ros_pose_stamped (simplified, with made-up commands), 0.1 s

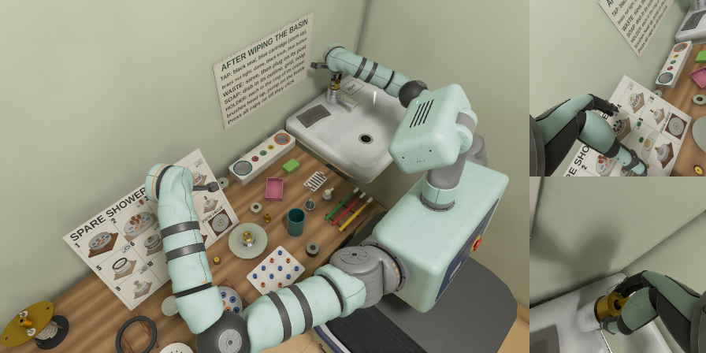R 651 -397 165, 0 -1 -100, 35 -94 1, 36, tips 12 15 105, 20 63 105, 4 63 106. L 520 381 314, 0 0 -100, -94 34 0, 81, tips 13 10 103, 18 -89 104, 3 -90 105. Base. Camera 49 521 968, 46 -39 -80, -69 -73 -4
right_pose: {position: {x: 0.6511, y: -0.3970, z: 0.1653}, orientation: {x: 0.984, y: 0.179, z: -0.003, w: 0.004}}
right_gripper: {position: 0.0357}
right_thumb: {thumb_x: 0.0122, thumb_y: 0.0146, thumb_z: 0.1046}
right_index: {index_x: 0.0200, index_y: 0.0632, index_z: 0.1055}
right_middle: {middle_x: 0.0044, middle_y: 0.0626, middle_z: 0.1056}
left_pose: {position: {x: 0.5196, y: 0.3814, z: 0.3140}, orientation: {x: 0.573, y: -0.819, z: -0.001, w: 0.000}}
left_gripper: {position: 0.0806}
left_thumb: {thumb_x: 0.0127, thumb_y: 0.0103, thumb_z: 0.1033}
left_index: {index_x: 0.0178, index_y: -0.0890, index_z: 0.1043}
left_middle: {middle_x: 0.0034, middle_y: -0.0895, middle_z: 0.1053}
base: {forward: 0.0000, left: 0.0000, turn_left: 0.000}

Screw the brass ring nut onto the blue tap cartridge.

right_pose: {position: {x: 0.6517, y: -0.3965, z: 0.1660}, orientation: {x: 0.950, y: 0.311, z: -0.001, w: 0.003}}
right_gripper: {position: 0.0376}
right_thumb: {thumb_x: 0.0113, thumb_y: 0.0132, thumb_z: 0.1046}
right_index: {index_x: 0.0200, index_y: 0.0647, index_z: 0.1054}
right_middle: {middle_x: 0.0044, middle_y: 0.0641, middle_z: 0.1055}
left_pose: {position: {x: 0.5196, y: 0.3815, z: 0.3137}, orientation: {x: 0.573, y: -0.819, z: -0.001, w: 0.001}}
base: {forward: 0.0001, left: 0.0001, turn_left: 0.000}
